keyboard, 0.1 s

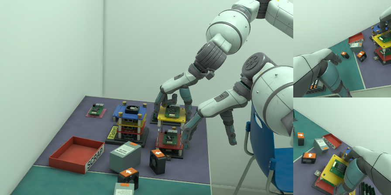R 122 555 1275, 0 100 0, -99 0 12, 60, tips 21 2 154, 22 110 155, 9 55 79. L 215 516 1006, 0 100 0, 99 0 15, 119, tips 22 14 152, 30 -130 154, 6 -130 154. Camera 695, 2 36 93, 100 -5 0

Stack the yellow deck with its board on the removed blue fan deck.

R> a1 r5 w2 x15
